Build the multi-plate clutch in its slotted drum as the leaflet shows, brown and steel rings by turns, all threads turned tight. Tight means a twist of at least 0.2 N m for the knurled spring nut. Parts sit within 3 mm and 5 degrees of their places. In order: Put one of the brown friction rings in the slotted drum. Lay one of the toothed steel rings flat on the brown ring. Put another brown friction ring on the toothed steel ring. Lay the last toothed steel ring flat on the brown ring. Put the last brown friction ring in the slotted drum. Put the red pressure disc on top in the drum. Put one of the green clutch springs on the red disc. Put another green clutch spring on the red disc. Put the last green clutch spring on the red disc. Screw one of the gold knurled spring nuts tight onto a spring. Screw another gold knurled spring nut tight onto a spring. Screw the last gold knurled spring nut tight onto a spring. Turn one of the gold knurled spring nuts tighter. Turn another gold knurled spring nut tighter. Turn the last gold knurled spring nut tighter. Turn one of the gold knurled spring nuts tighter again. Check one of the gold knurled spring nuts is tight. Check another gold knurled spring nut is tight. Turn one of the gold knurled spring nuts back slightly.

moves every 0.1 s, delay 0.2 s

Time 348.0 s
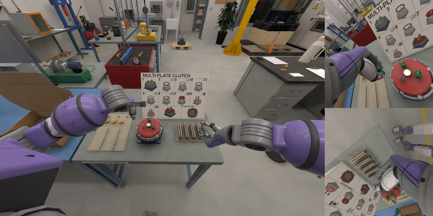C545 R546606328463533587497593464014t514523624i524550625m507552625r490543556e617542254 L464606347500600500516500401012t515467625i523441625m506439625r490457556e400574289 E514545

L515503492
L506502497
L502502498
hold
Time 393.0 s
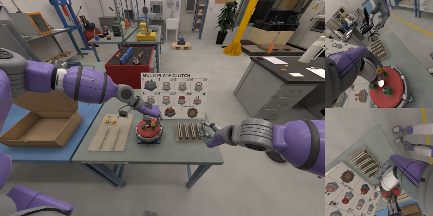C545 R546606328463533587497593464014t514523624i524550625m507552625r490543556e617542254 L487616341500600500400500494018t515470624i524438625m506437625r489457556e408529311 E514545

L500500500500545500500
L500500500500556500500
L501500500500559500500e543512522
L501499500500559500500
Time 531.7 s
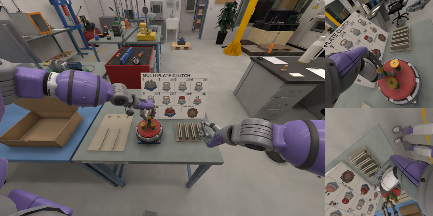C545 R546606328463533587497593464014t514523624i524550625m507552625r490543556e617542254 L480616353500600500418500442017t517468624i524436625m505437625r490457555e403532308 E514545

L501500498500515500500e501504501
L501500498500515500500
L500500499499515500500
L501500499499515500500
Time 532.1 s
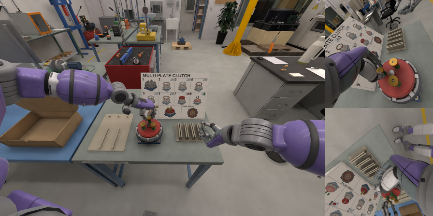C545 R546606328463533587497593464014t514523624i524550625m507552625r490543556e617542254 L480616353500600500410500456017t517468624i524436625m505437625r490457555e403533308 E514545

L501500499500516500500
L501500498500515500500t495470487
L501500498500510500500
hold
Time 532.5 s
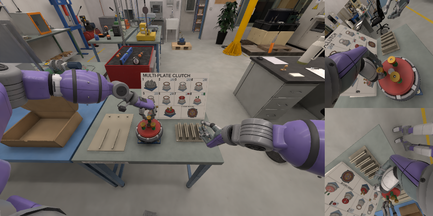C545 R546606328463533587497593464014t514523624i524550625m507552625r490543556e617542254 L480616353500600500403500475016t518468624i525437625m505437625r490457555e403536308 E514545

hold
L500500501500507500500t494470486i497514495m500515493
L500500501500512500500
L500500501500515500500
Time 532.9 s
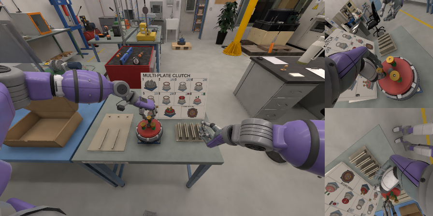C545 R546606328463533587497593464014t514523624i524550625m507552625r490543556e617542254 L481616352500600500402500481016t517468624i524439625m505436625r490457555e404537309 E514545

L500500501500515500500
L500500501500516500500
L500500501500516500500t492470486m501516493e510503507
L500500501500516500500
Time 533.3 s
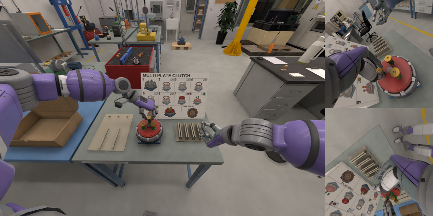C545 R546606328463533587497593464014t514523624i524550625m507552625r490543556e617542254 L480616352500600500400500500016t518468624i523438625m505436625r490457555e405540310 E514545

L500500501500515500500
L500500501500510500500
hold
Lt490470486m500515493
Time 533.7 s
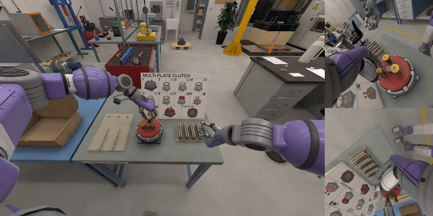C545 R546606328463533587497593464014t514523624i524550625m507552625r490543556e617542254 L480616352501600499402501520016t518468624i523439625m506436625r490457555e409542312 E514545

hold
L500500501500502501500
L500500501501507501500
L500500501501512500500
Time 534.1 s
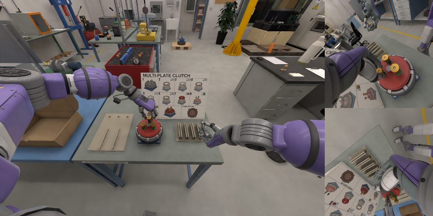C545 R546606328463533587497593464014t514523624i524550625m507552625r490543556e617542254 L480616352501600499402501522016t517468624i523439625m506436625r490457555e409542312 E514545

L500500502500515500500
L500500502500516500500
L501500502500516500500
L501500501500516500500
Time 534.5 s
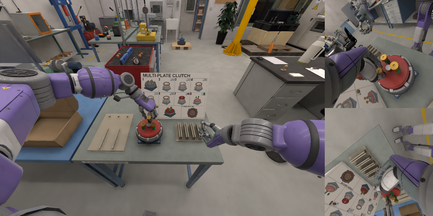C545 R546606328463533587497593464014t514523624i524550625m507552625r490543556e617542254 L480616352500600499407501536016t517468624i523438625m506436625r490457555e412543314 E514545

L501500501500516501500e515499508
L500500500500515501500
L500500500500510500500
hold
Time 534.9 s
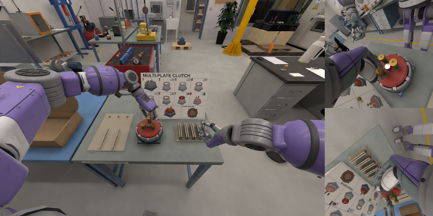C545 R546606328463533587497593464014t514523624i524550625m507552625r490543556e617542254 L480616353500600500416500555018t513469624i523437625m506436625r490457555e417544316 E514545

hold
L500500500500507501500
L500500500500513501500
L500500500500516500500
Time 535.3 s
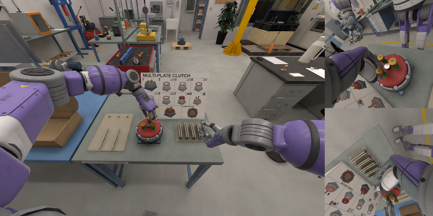C545 R546606328463533587497593464014t514523624i524550625m507552625r490543556e617542254 L480616353501600499420501560018t513469624i523437625m506436625r490457555e419544317 E514545

L500500500500516500500
L500500500500516500500
L499500499500515501500t506474490i498517493m500512494
L496500500501515501500t517485495i498515494m499511495
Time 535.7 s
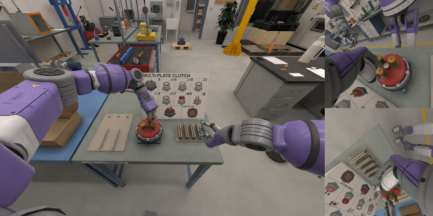C545 R546606328463533587497593464014t514523624i524550625m507552625r490543556e617542254 L481616353501600499434501575007t500460620i523438625m506440624r490457555e424545319 E514545

L495500502501514500500t514492498i498513495e513497504
L495500503500509500500t514491497
Lt514490497i498514495m499512495
Li498515494m499513494
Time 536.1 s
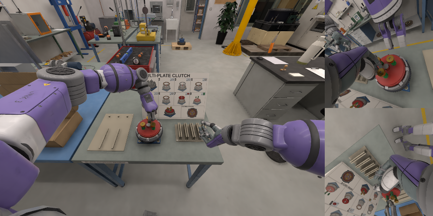C545 R546606328463532587497593464014t514523624i524550625m507552625r490543556e617542254 L482616352501600500451501587000t504446615i523441624m507441624r490457555e430545322 E514545

Lt513490496i497516494m498514494
Lt511490496m498514494r500500501
Lt510499500i498509497m499508496r500501503
L496502503t508516506i500498499m500497499r500503506
Lt506528508i501490500m500489500r500501507
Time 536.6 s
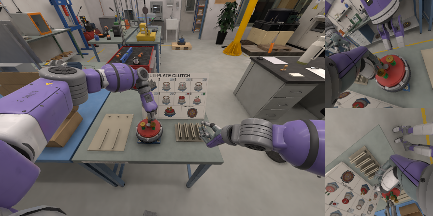C545 R546606328463532587497593464014t514523624i524550625m507552625r490543556e617542254 L481616353501600499452501588000t504446616i523441625m507441625r490457556e431545322 E514545

L496501502t506532509i501488501m500489501r500501506
L495501502500495501500t507536509m499493501r500501505
L494500503500489501500t510536507i500497501r500501503
L495498502500479501500t514529504
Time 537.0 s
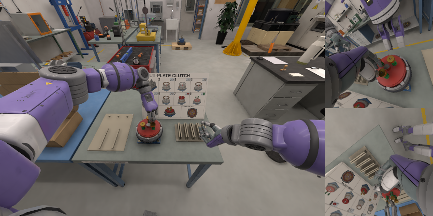C545 R546606328463532587497593464014t514523624i524550625m507552625r490543556e617542254 L482615353501600500452501588013t505459619i524431625m507431625r490459564e431545322 E514545

L499490500500471501500t508507501i500501500
L500486499500465500500t501492500e464488487
L500487498500459500500t497488499e460486483
L498489497500456500500t497491499e458487479
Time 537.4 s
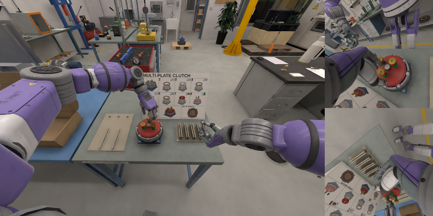C545 R546606328463533587497593464014t514523624i524550625m507552625r490543556e617542254 L481613353499600500427500568044t518488625i524430626m506430625r490460566e424544319 E514545

L496492495500456500500e461487476
L495496493500456499500t500498500e465486476
L495498492501456499500
L496500492500461500500
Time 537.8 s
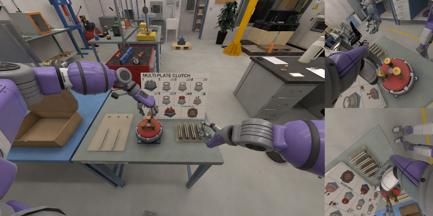C545 R546606328463533587497593464014t514523624i524550625m507552625r490543556e617542254 L480609351499600499401499513033t515478624i524430626m506430625r490460566e408538312 E514545

L496499493500465499500
L497500493500467499500
L497500493500468500500
L497500494500468500500
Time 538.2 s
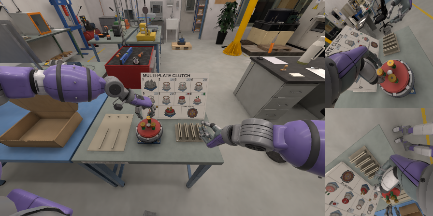C545 R546606328463532587497593464014t514523624i524550625m507552625r490543556e617542254 L478608348500600500408500460032t515477624i524430626m506430625r490460566e398532304 E514545

L496500494500466500500
L495500493500461500500
L495499493500457500500
L496500493501455500500
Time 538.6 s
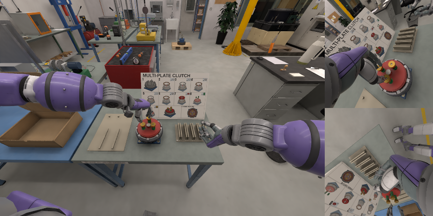C545 R546606328463533587497593464014t514523624i524550625m507552625r490543556e617542254 L477608345500600499436499423032t515477624i524430626m506430625r490460566e395533301 E514545

L496501493501455500500
L497502494500456501500e527508523
L497504496500455501500e534508526
L498506498500456501500e537510525
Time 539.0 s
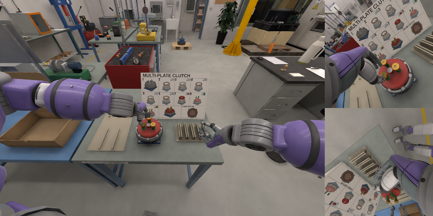C545 R546606328463533587497593464014t514523624i524550625m507552625r490543556e617542254 L474608342501600500494500400032t515477624i524430626m506430625r490460566e399539305 E514545

L499510498499460501500e535514521
L500510499499465501500e531514516
L500511500499473501500
L500511500500483501500
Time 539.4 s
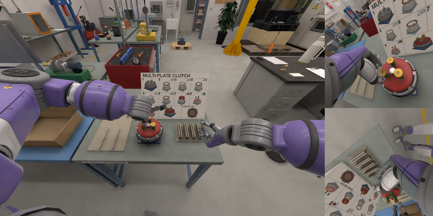C545 R546606328463533587497593464014t514523624i524550625m507552625r490543556e617542254 L474611341501600500551500414032t515477624i524430626m506430625r490460566e412543314 E514545

L500509500500491501500
L500507499
L500504500
hold
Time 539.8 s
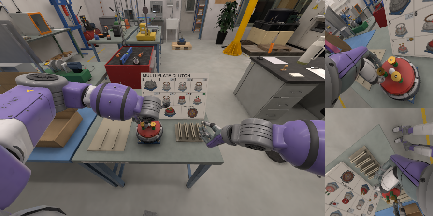C545 R546606328463533587497593464014t514523624i524550625m507552625r490543556e617542254 L474615341500600500569500428032t515477624i524430626m506430625r490460566e419547317 E514545

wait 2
Lt500495500i500507500m500505500
hold
Lt500495500i500507499m500505500
Lt500496500i500507499m500505500
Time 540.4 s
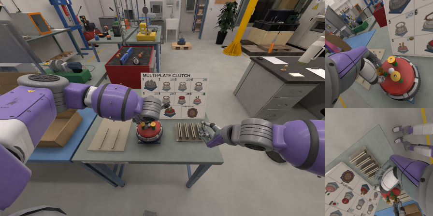C545 R546606328463533587497593464014t514523624i524550625m507552625r490543556e617542254 L474616341500600500569500428030t515476624i524431626m506431625r490460566e420548317 E514545

Lt500501500i499502500m500505500
Lt500496499i499503499m500502499
Lt501483495i498509497m500507497r500500498
Lt503471490i498515495m500512494r500500497
L501500499500503500500t502475491i498513495m500511495r500500497
L501500499500511500500t502477492m500510495r500500497
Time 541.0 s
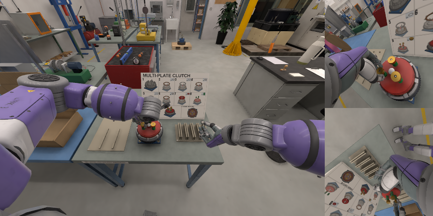C545 R546606328463533587497593464014t514523624i524550625m507552625r490543556e617542254 L474616341500600500569500428020t515471624i524437626m506437625r490460566e420548317 E514545

L501500500500517500500t502475491i497515495m500512495r500500497
L501500500500520499500t501473489i497517494m499513494r500500497
L501500500500520499500t500471488m499514494r500500497e485492494
L501500499500520500500m500514493r500499497
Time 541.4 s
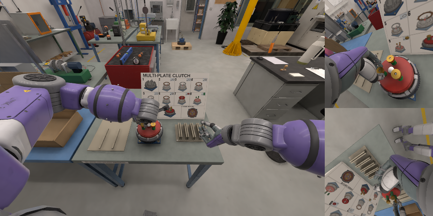C545 R546606328463533587497593464014t514523624i524550625m507552625r490543556e617542254 L474616341500600500559500419018t517470624i525437625m506437625r490460561e417547316 E514545

L501500499500521500500
L501500500500521500500
L502500499500521499500t498472488m500513494r500499498
L502500499500520499500
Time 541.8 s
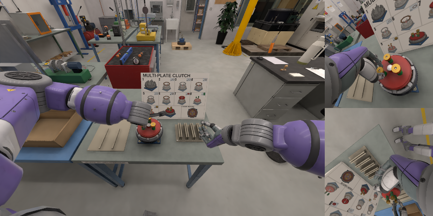C545 R546606328463533587497593464014t514523624i524550625m507552625r490543556e617542254 L474616341500600500534500406016t519469624i525437625m506438625r490459558e411544313 E514545

L502500499500521499500
L502500499500521500500t496472488r500499500e486492489
L502500499500521500500
L502500499499521500500
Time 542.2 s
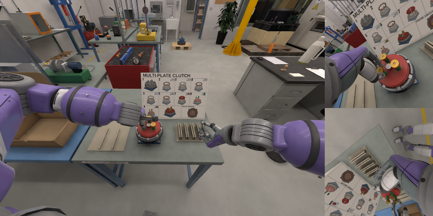C545 R546606328463533587497593464014t514523624i524550625m507552625r490543556e617542254 L474616341500600500506500400016t519469624i525437625m506438624r490458556e404543308 E514545

L502500499499517499500
L502499499500510499500t495473488
hold
L502500498
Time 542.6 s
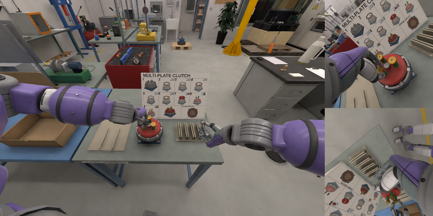C545 R546606328463533587497593464014t514523624i524550625m507552625r490543556e617542254 L474616341500600500479500402016t519469624i525437625m506438624r490457556e399540304 E514545

Lt494473489
hold
L502500499499503500500t493473489
L502500499499509500500
L501500498500513500500
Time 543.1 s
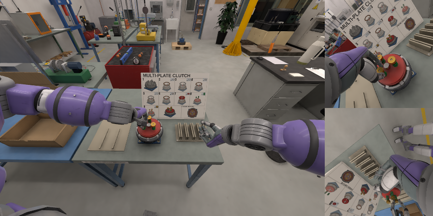C545 R546606328463533587497593464014t514523624i524550625m507552625r490543556e617542254 L474616341500600501476501403016t519469624i525437625m506438624r490457556e399540304 E514545

L501500498500515500500
L501500499499515500500t493473488m500512495
L501500499499515499500
L501500499500515499500e495493496
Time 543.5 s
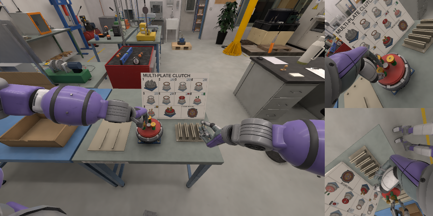C545 R546606328463533587497593464014t514523624i524550625m507552625r490543556e617542254 L474616341500600500462500407016t519469624i525437625m505438624r490457556e396539302 E514545

L501500499500516500500t492473488m501513494
L501499499500513500500
hold
L501500499500503500500t491474488
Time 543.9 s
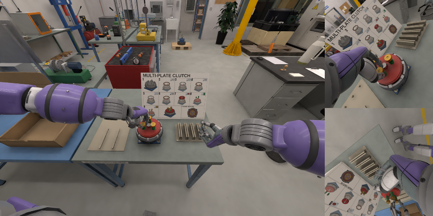C545 R546606328463533587497593464014t514523624i524550625m507552625r490543556e617542254 L474616341500600500444500417015t519468623i525438625m505437625r490457556e394537300 E514545

hold
hold
L501499499499507500500
L501500499499512500500t491473488
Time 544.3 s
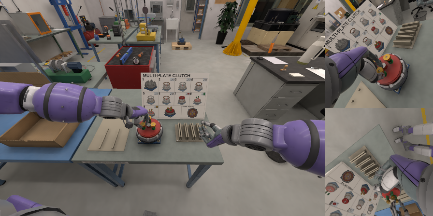C545 R546606328463533587497593464014t514523624i524550625m507552625r490543556e617542254 L474616341500600501439501421016t518468623i525438625m505437625r490457556e394536299 E514545

L500500499499515500500
L500500499499516500500
L500500499500516500500e500498500
L501500499500516500500t491474489e499501499
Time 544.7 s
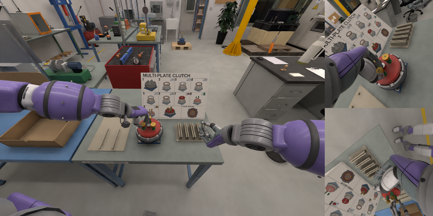C545 R546606328463533587497593464014t514523624i524550625m507552625r490543556e617542254 L474616341500600500429500429016t517468623i525438625m505437625r490457556e394535299 E514545

L501500499500515500500
L500500499500514500500e501500501
L500500499500510500500
hold
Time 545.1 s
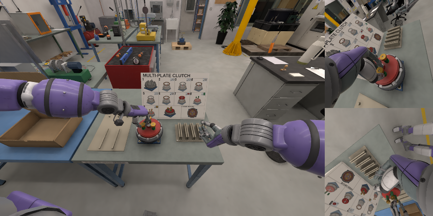C545 R546606328463532587497593464014t514523624i524550625m507552625r490543556e617542254 L474616341500600500416500445016t516469624i525438625m505437625r490457556e393534299 E514545

hold
Li497511495m500516493
L499500502500502501500
L498500502500506501500
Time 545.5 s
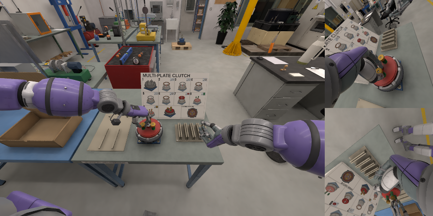C545 R546606328463532587497593464014t514523624i524550625m507552625r490543556e617542254 L474616340501600500412501453016t515469623i525441625m506435625r490457556e393534299 E514545

L498500502500511500500
L498500503500514500500
L498500503500515501500
L498500503500516501500
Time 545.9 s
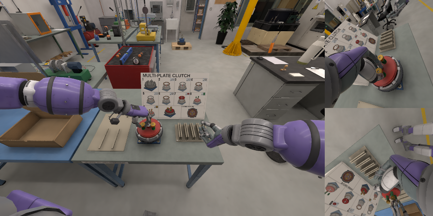C545 R546606328463532587497593464014t514523624i524550625m507552625r490543556e617542254 L474616340501600500409500459016t515469624i524441624m506435625r490457556e394534300 E514545

L498500505500515500500i498508498m499517493
L498500505500515500500
L498499505501514500500
L499499505501509500500
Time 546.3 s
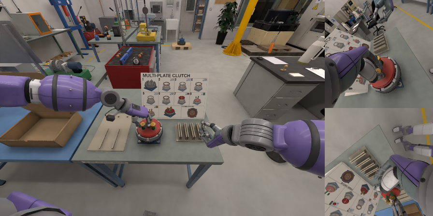C545 R546606328463532587497593464014t514523624i524550625m507552625r490543556e617542254 L474616340500600499402500479013t516468623i523444623m506435625r490457556e395535301 E514545

L499500505500504500500
hold
hold
L500500505t497481493i499507497m500513494
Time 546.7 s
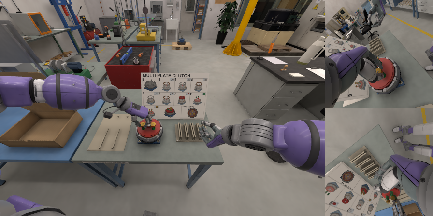C545 R546606328463532587497593464014t514523624i524550625m507552625r490543556e617542254 L474616340501600499400501493014t516468623i523442624m505435625r490457556e396536302 E514545

Lt497493498i500502499m500505498
L500500505t499500500i500499500m500499500
L500500505501499501500t498501500i500499500m500498500
L500497504501495501500t498501499i499498500m500498500
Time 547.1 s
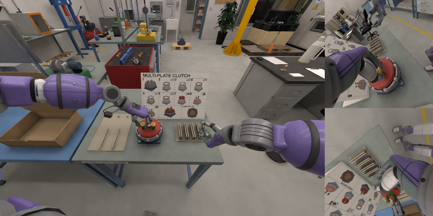C545 R546606328463532587497593464014t514523624i524550625m507552625r490543556e617542254 L474616340501600499400501493016t517469624i524441624m505435625r490457556e396536302 E514545

L500494503500490500500t498501499i499498500m500497500
L500490502500481500500t498504499i500494500m500494500r500501501
L501487501500473501500t498505500i500492500m501496500r500501505
L503487499500469501500t499504501i500493500m501499500r500501505
